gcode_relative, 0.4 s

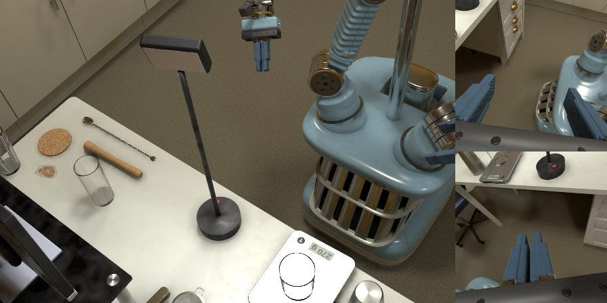R 351 -220 933, 65 47 -61, 47 -87 -16, 7. L 323 260 918, 18 -76 -62, -98 -17 -7, 94. Camera 1177 488 2011, -41 -45 -79, -62 78 -12

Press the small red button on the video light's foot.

T1 G91 G1 X91.0 Y20.8 Z-9.4 A-4.4 B1.0 C-4.1 S0.0
T2 G91 G1 X0.8 Y-0.2 Z-0.5
